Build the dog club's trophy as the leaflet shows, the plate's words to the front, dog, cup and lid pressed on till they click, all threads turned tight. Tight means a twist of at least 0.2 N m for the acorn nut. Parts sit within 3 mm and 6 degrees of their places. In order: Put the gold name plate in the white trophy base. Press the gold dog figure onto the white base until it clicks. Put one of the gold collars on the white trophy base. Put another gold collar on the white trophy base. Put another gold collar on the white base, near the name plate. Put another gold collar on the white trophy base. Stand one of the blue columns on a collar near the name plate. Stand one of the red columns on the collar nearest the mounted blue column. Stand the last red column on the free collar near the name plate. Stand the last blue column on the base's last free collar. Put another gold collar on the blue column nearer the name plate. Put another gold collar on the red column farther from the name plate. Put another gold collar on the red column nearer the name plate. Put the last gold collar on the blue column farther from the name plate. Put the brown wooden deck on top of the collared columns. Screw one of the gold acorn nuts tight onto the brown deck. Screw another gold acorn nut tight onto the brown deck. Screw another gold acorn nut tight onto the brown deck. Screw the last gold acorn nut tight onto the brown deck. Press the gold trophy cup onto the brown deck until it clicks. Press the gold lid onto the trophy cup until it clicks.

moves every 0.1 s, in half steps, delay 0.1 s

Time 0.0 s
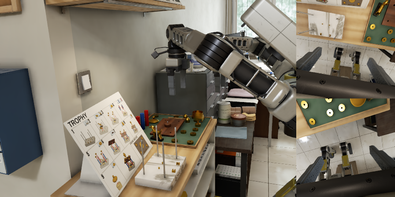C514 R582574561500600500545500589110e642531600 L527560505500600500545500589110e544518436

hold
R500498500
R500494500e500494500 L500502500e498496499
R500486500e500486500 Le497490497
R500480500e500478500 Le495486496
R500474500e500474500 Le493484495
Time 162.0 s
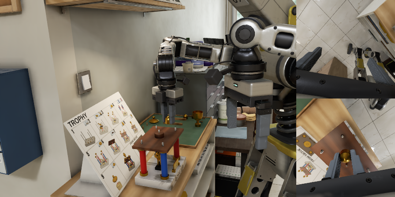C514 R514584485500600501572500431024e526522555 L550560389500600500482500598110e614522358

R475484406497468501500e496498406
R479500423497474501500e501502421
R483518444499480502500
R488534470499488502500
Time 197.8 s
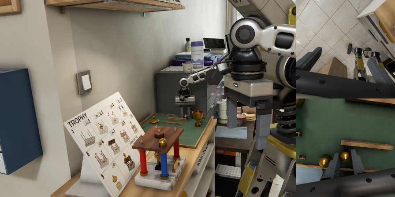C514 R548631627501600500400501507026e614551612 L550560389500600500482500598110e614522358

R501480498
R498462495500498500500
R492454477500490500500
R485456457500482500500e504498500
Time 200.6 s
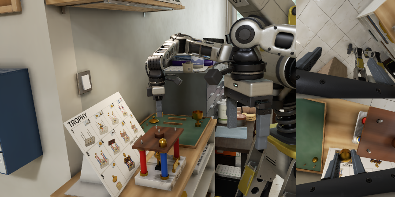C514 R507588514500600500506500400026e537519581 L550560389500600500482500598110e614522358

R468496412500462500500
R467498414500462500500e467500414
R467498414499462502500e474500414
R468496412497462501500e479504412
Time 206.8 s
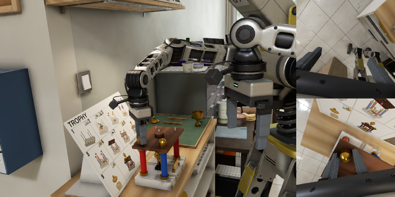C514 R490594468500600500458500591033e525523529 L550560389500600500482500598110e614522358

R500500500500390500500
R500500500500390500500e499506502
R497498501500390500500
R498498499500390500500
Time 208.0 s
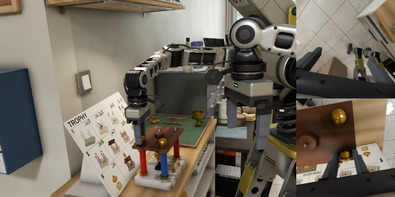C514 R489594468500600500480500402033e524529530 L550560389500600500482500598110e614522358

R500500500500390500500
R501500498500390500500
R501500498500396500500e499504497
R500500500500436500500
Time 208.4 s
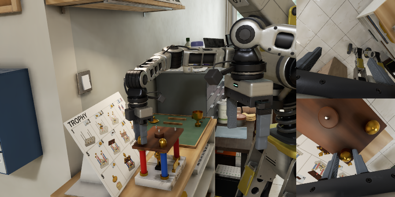C514 R489594468500600500559500419033e524530531 L550560389500600500482500598110e614522358

R500498500500478500500
R500500500
hold
R500500500500508500488
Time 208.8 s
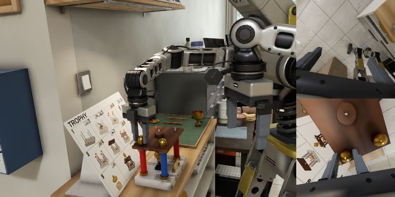C514 R489594468500600500579500439033e524530530 L550560389500600500482500598110e614522358

R500500500500546500500
R500500500499588502500
R497500501499608502500e500492500
R499500502500610500500
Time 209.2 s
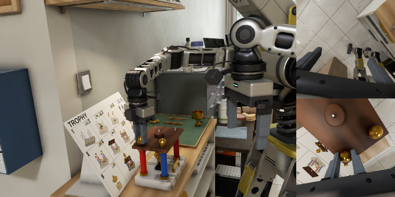C514 R489594468500600500554500416026e524530531 L550560389500600500482500598110e614522358

R499500502500610500494e501490498
R499500502500610500500
R499500502500610500500
R499500502500612500500e501490498
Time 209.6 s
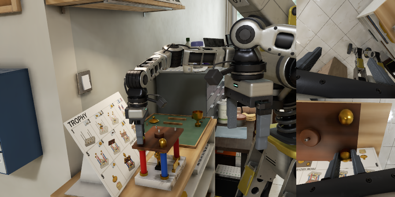C514 R489594468500600500475500403026e524529531 L551560389500600500482500598110e614522358

R499500502500612500500
R499500502500610500500
R499500502500610500500e501488496
R499500502500612500500
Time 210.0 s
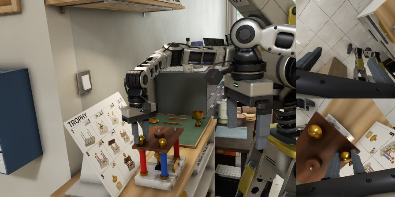C514 R489594469500600500411500454026e524527531 L551560389500600500482500598110e614522358

R500500500500612500500
R500500500500610500500e501490496
R500500500500610500500
R500500500500610500500
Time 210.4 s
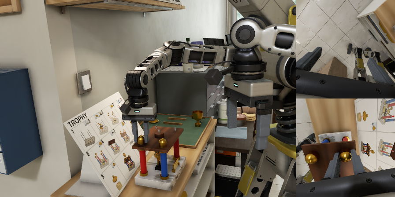C514 R490594469500600500406500535026e525525530 L550560389500600500482500598110e614522358

R500500500500610500500e502488494
R500500500500610500500
R500500500500612500500e503488493
R498500499500612500500
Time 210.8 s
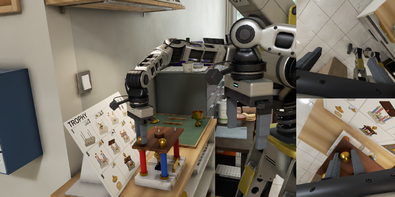C514 R490594468500600500462500593026e525523529 L550560389500600500482500598110e614521358

R498500499500610500500e505486493
R498500499500610500500
R498500499500610500500
R497500501500610500500e506486491
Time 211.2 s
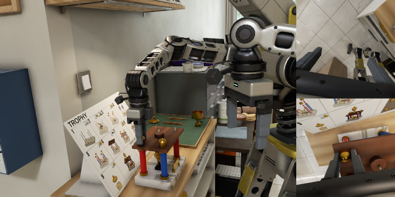C514 R490594468500600500544500590026e526520528 L550560389500600500482500598110e614522358

R497500501500612500500
R497500501502612501500
R497500501502610501500e507484488
R497500501500596500510
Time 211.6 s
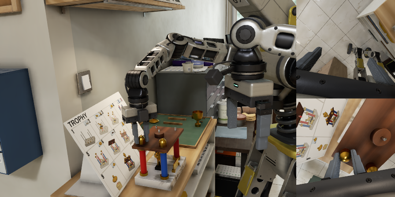C514 R490594468500600500596500528026e527518526 L551560389500600500482500598110e614522358

R499500502500518500507
R500500500500434500500e498506506
R502502501500396500500
R502500501500390500500
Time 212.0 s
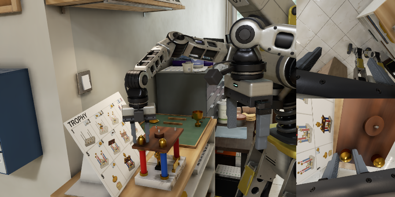C514 R489594468500600500599500513033e527517525 L550560389500600500482500598110e614522358

R502500501500390500500e495512507
R500500500500390500500
R500500500500390500500
R502502501500390500500e496510505
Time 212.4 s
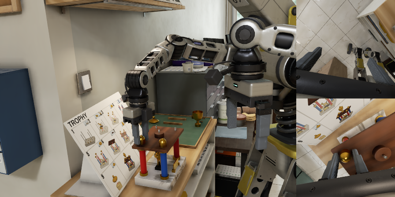C514 R490594468500600500557500582033e526520527 L550560389500600500482500598110e614522358

R502500501500388500500
R500500500500388500500
R499500502500390500500e498508506
R499500502500390500500
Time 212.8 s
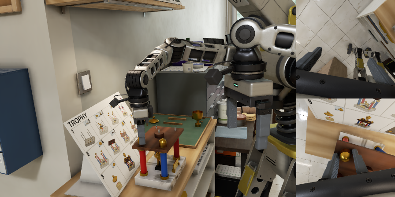C514 R490594468500600500477500597033e525523529 L550560389500600500482500598110e614522358

R500500500500390500500
R500502500500390500500e497510501
R497500501500390500500
R498498499500390500500
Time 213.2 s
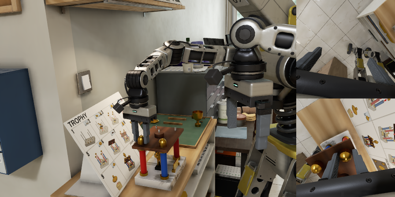C514 R490594469500600500413500549033e525525530 L550560389500600500482500598110e614522358

R500500500500390500500e499506502
R500502500500390500500
R498500499500388500500
R498500499500388500500e500506500
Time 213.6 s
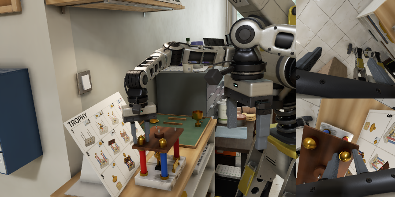C514 R489594469500600500405500469033e524527530 L550560389500600500482500598110e614522358

R498500499500390500500
R501500498500390500500
R500500500500390500500e499506502
R498500499499390502500
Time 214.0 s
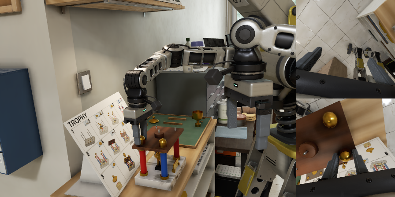C514 R489594468501600500460501408033e524529530 L550560389500600500482500598110e614522358

R501500498499390502500
R501500498500390500500e500502500
R500500500500390500500
R500500500500396500500
